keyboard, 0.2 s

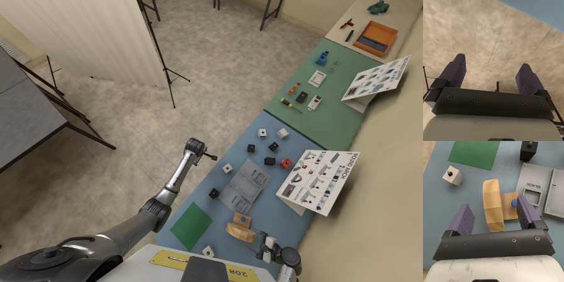R 201 828 -192, -73 63 28, 30 -7 95, 80. L -74 819 231, 3 100 1, -53 2 -85, 94. Base. Head 10 68. Camera 1803, 0 93 37, 100 0 0

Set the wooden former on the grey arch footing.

R> a3 f5
